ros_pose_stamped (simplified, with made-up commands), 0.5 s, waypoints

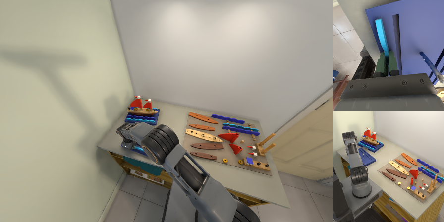R 303 509 844, 1 0 -100, 100 -8 1, 7. Base. Camera 17 188 1556, 67 19 -71, 27 -96 0
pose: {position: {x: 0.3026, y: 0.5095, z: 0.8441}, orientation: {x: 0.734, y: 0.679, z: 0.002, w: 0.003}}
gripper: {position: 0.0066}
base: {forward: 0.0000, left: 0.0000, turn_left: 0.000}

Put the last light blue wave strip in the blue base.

pose: {position: {x: 0.3034, y: 0.5098, z: 0.8420}, orientation: {x: 0.736, y: 0.677, z: 0.003, w: 0.003}}
gripper: {position: 0.0176}
